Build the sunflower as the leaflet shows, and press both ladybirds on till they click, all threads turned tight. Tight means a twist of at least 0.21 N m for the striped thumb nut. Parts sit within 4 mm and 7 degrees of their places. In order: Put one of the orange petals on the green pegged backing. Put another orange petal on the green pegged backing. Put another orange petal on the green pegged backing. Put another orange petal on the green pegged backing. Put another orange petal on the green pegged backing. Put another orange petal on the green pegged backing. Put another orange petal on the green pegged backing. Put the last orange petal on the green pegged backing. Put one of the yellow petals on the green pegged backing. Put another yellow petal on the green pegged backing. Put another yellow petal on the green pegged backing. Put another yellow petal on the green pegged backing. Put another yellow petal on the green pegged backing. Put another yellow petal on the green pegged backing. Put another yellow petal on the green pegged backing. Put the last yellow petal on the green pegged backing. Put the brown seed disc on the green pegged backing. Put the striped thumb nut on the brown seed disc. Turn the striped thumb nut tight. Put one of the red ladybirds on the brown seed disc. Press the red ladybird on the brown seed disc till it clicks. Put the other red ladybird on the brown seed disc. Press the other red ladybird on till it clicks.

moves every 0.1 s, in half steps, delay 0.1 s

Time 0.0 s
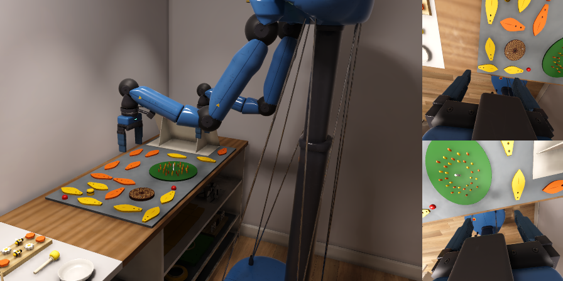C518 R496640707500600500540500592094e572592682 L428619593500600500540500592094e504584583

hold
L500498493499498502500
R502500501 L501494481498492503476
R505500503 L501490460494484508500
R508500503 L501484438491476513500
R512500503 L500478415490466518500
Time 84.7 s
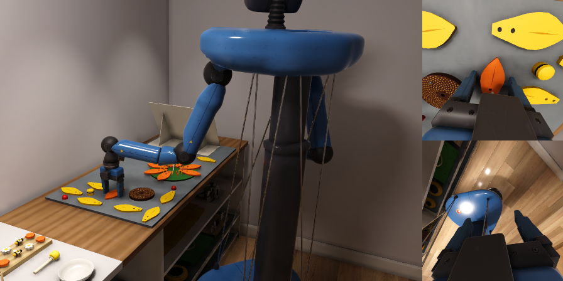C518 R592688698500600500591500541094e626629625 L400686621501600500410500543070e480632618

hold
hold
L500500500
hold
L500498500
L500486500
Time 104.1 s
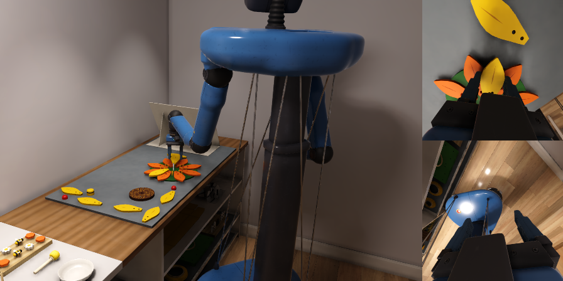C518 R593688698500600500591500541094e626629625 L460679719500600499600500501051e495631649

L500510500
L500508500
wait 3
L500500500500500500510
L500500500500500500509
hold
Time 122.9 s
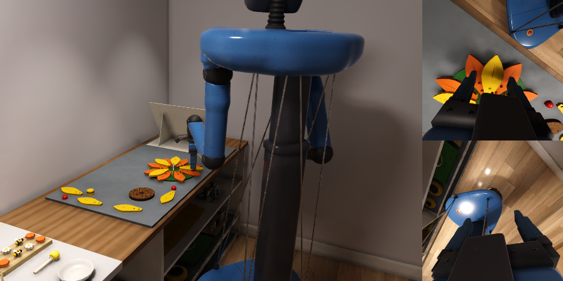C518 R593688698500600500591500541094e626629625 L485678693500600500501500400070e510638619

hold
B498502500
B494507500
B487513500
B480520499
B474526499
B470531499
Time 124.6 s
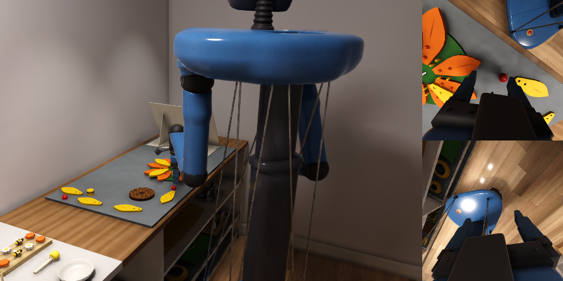C518 R575688652500600500591500541094e608629580 L468678649500600501500501400070e492638575

hold
hold
hold
hold
hold
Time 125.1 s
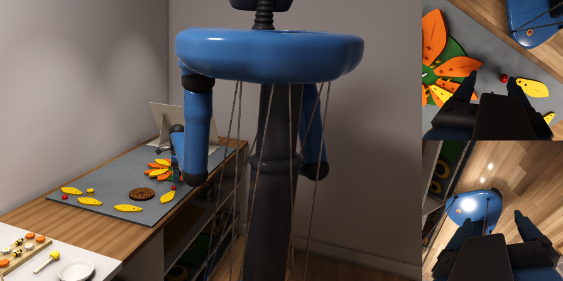C518 R576688653500600500591500541094e608629580 L469678650500600500500500400070e492638576

hold
hold
L496498495500492500500
L490498486500482500500
L481498475500466500500
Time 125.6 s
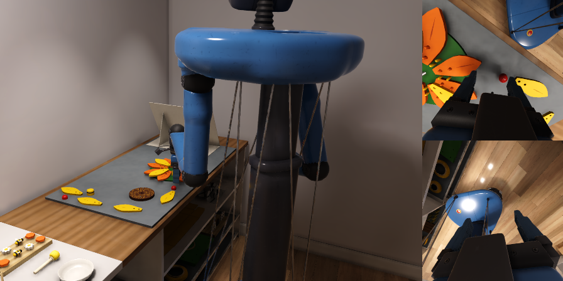C518 R575688653500600500591500541094e608629580 L468677649500600500502500400070e492638575

L472496466500452500500
L466496457500438500500
L461500451500428500500
L458502447500424500500
L458500447500424500500
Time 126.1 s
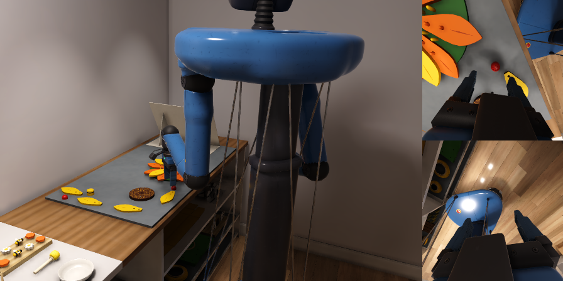C518 R575688653500600500591500541094e608629580 L460677639500600500550500413070e495638570

L457500449500424500500
L457502449498426499500
L458504447497426501500
L458502447499424502500
L457502449499424502500
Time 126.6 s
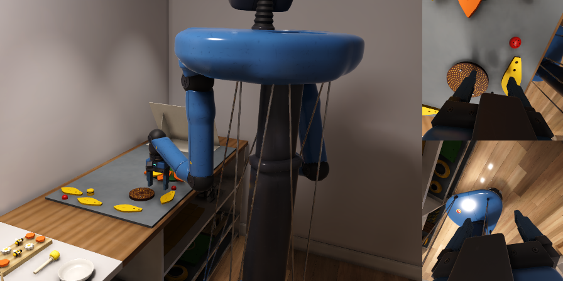C518 R575688653500600500591500541094e608629580 L448678625501600500595499468070e499637566

L457502449500424500500
L457502449500424500500
L458502447497426501500
L458502447497426501500
L457502449500424500500
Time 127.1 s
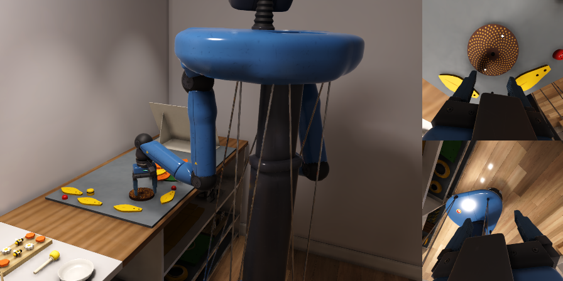C518 R575688653500600500591500541094e608629580 L437678610500600500592499539070e501637567

L457502449500424500500
L457504449499426502500
L462506452499432502500
L468506459500438500500
L474504468498452499500
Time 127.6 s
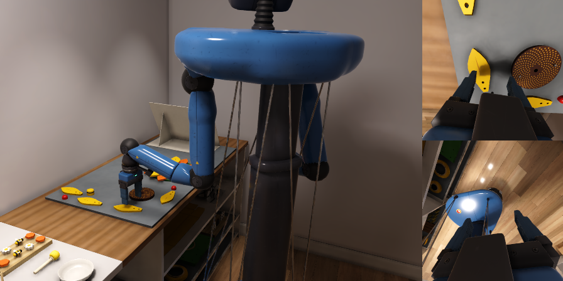C518 R575688653500600500591500541094e608629580 L425679596500600501544499590070e499638571

L480504476497466501500
L487502487499480502500
L495502494500490500500
L499500497500496500500
hold
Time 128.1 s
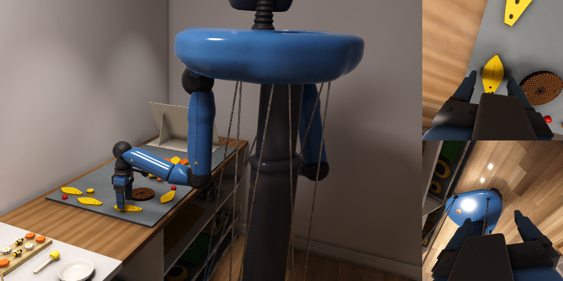C518 R575688653500600500591500541094e608629580 L420680591500600500517500599070e496638572

hold
hold
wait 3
L499512502
L498522503499498502500
L499524502
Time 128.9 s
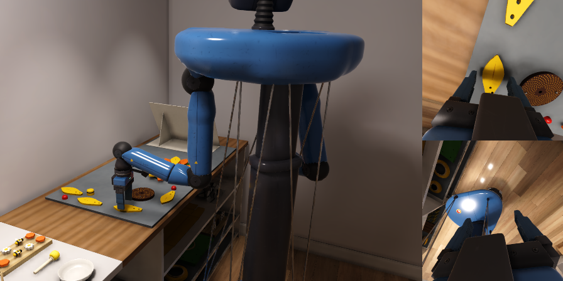C518 R575688653500600500591500541094e608629580 L420681591500600500516500599070e497638572

L500520500500500500471
L500512500
hold
hold
hold
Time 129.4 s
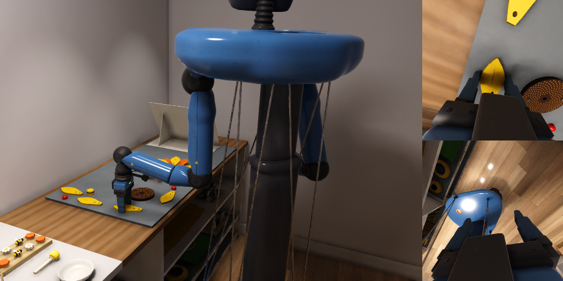C518 R575688653500600500591500541094e608629580 L420686591500600500515500599052e497638572

hold
L500498500
L500486500
L502474504500498500500
L511472520500486500500
L520476538500474500500
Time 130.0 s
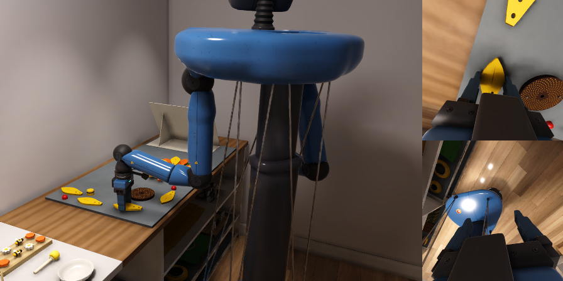C518 R575688653500600500591500541094e608629580 L420683591500600500514500599051e497638572

L533478561500460500500
L541480581500448500500
L550486594501438498500
L554492602503432499500
L554494605503432499500
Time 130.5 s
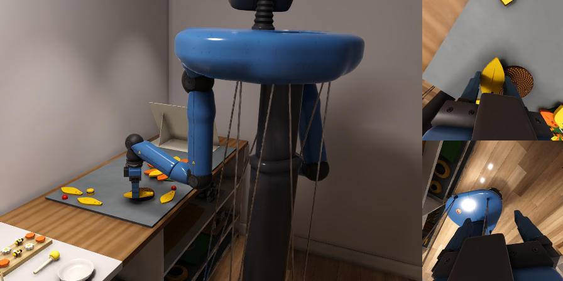C518 R575688653500600500591500541094e608629580 L430677610499600499473501596051e497638571

L554494605501430498500
L554494605501430498500
L555494608503430499500
L555496608503430499500
L554498605503432499500
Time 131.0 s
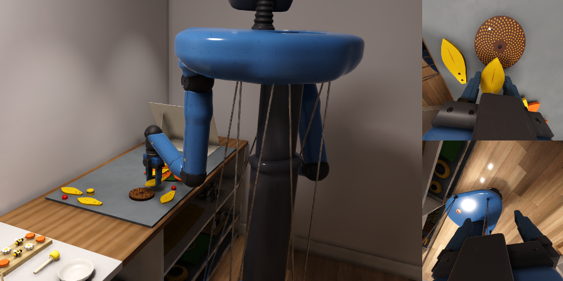C518 R575688653500600500591500541094e608629580 L445676638500600499420500560051e491638576

L550500597501436498500
L545504586501444498500
L534510567500456500500
L523512547502468501500
L514510529503480499500
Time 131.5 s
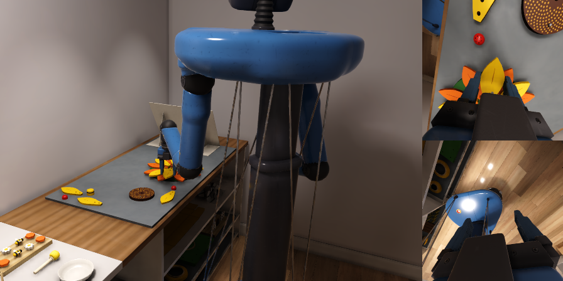C518 R575688653500600500591500541094e608629580 L457676661500600499401500512051e486636590

L507506514501490498500
L503502507
hold
L500500500
hold
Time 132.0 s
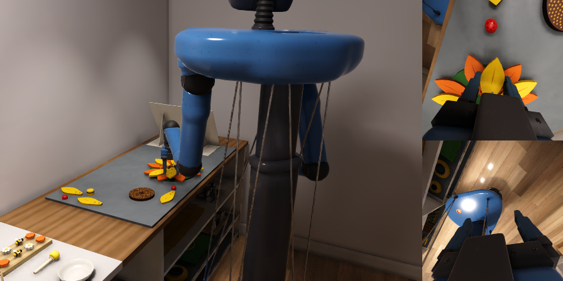C518 R575688653500600500591500541094e608629580 L460678667500600500400500499051e486635593

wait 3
L500502500
L501506498
L501510498
L500512500
L500510500
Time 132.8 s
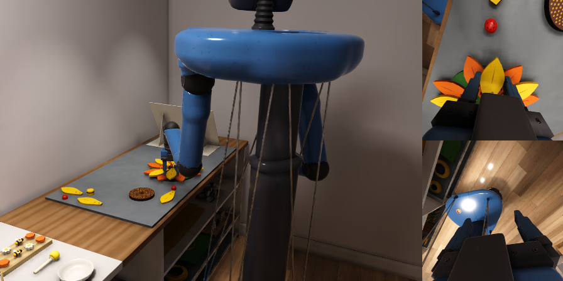C518 R575688653500600500591500541094e608629580 L460680667500600500400500499051e486635593

L500508500
hold
hold
hold
L500500500500498500510
L500500500500498500509
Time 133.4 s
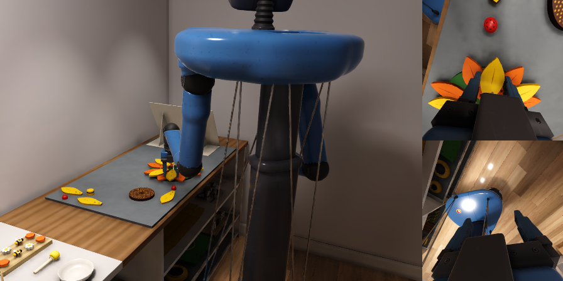C518 R575688653500600500591500541094e608629580 L460682667500600500400500499051e486636592

hold
hold
L500490500
L500476500
L500474486500504500500
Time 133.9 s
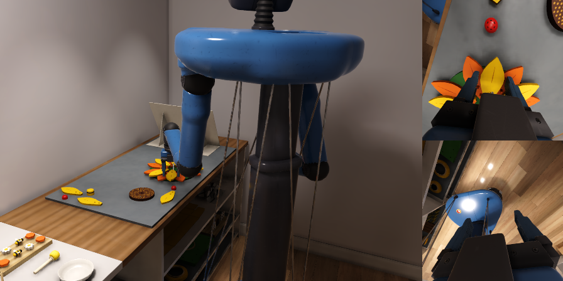C518 R575688653500600500591500541094e608629580 L460680667500600500400500498060e486635593

L501488462500508500500
L502502433500512500510
L501504409500516500500
L501506389500520500500
L500506379500524500500
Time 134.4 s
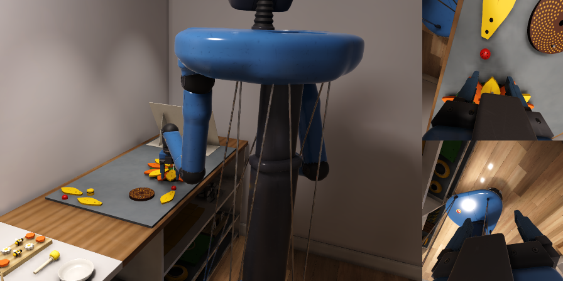C518 R575688653500600500591500541094e608629580 L460678650500600500400500509060e490637581

L502506380499524502500
L503506389499522502500
L503506407500516500500
L501504431500512500500
L502504455499510502500
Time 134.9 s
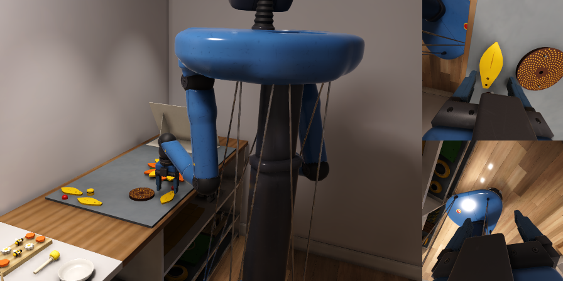C518 R575688653500600500591500541094e608629580 L460680623500600501404500527070e504636557

L500502476
L498500489
hold
hold
L500500500
hold
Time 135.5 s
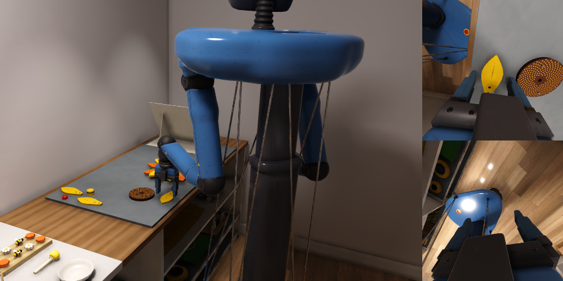C518 R575688653500600500591500541094e608629580 L460680616499600500405499531070e508634553

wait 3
L500512500498500499500
L503522499
L502524501
L500522500501500498471
hold
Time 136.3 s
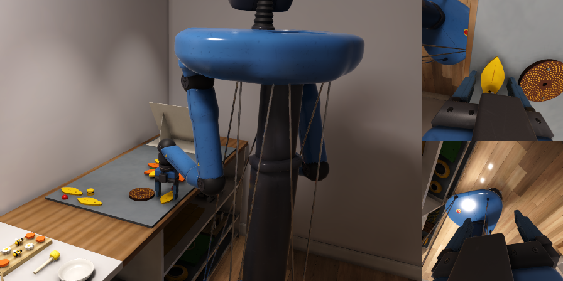C518 R575688653500600500591500541094e608629580 L461685616500600500405500531070e508634553

L500504500
L500500500
hold
hold
L500498500
L500486500
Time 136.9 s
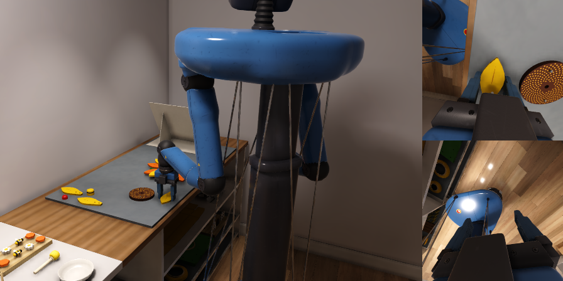C518 R575688653500600500591500541094e608629580 L461686616501600500405501531051e509634553

L498474503500502500500
L493468517500508500500
L487468537500518500500
L480470561500528500500
L471474582500538500500
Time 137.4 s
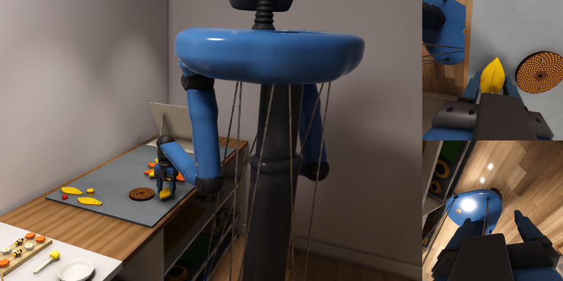C518 R576688653500600500591500541094e608629580 L459679620500600500407500538051e505636556

L465482597500544500500
L462488605500548500500
L463492608500550500500
L463492608500550500500
L461492607502550501500
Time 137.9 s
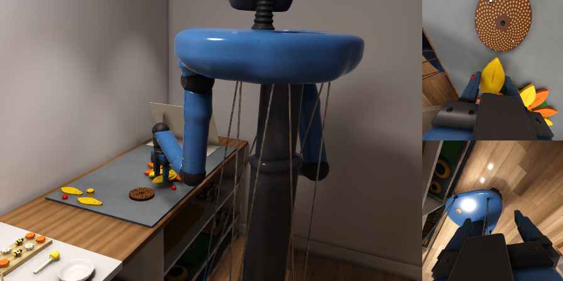C518 R575688653500600500591500541094e608629580 L450675646500600499431501572051e489638580

L460494608502550501500
L460496608503550499500
L461496607501550498500
L465504597502546501500
L470512586502540501500
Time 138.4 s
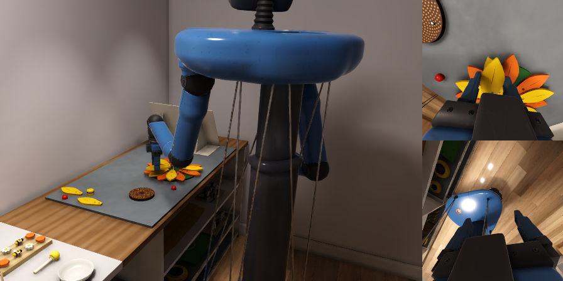C518 R575688653500600500591500541094e608629580 L440674673501600499468501595051e475629607

L478518565502530501500
L485518543502520501500
L490516525502512501500
L494510513502506501500
hold
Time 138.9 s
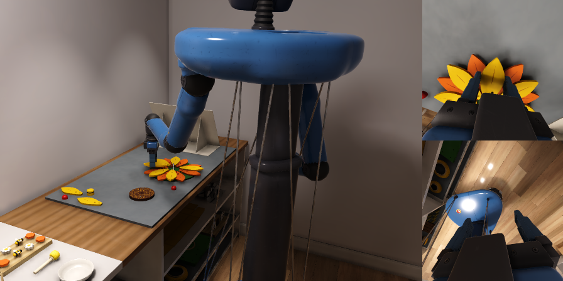C518 R575688653500600500591500541094e608629580 L434678692500600499498501600051e469621621

hold
hold
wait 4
L500502500
L502506501
L502508501
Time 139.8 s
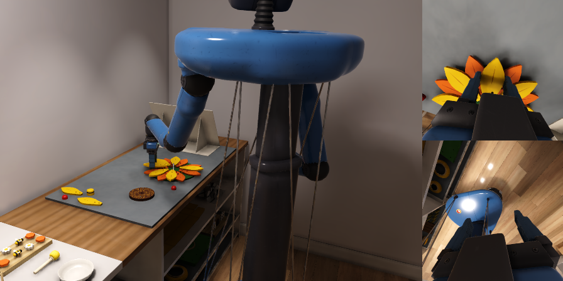C518 R575688653500600500591500541094e608629580 L433679693499600500499500600051e469620621

L500510500
L500510500
L500508500
hold
hold
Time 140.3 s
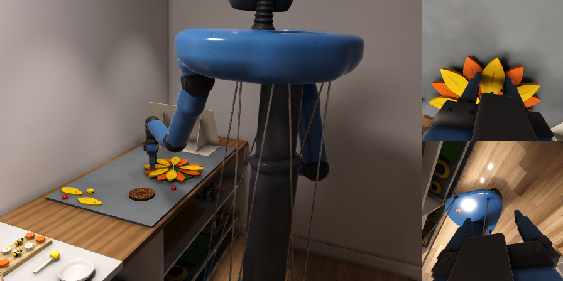C518 R575688653500600500591500541094e608629580 L433681693499600500499500600051e469620621

hold
L500500500500500500510
L500500500500500500509
hold
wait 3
L500490500
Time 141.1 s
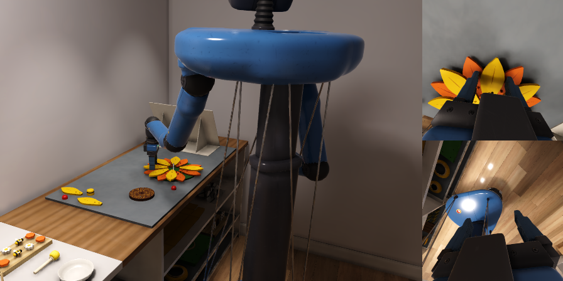C518 R575688653500600500591500541094e608629580 L433682693499600500499500600060e469620621

L500476500
L490474490500502500500
L471484475502504501500
L448492460502508504510
L427496443501512506500
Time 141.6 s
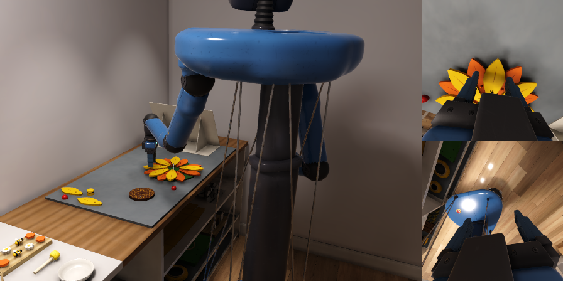C518 R576688653500600500591500541094e608629580 L431677690499600500501500600060e468621620

L412500430501514506500
L404500425503514507500
L400500422502514508500
L399502421502516508500
L397502420503516509500
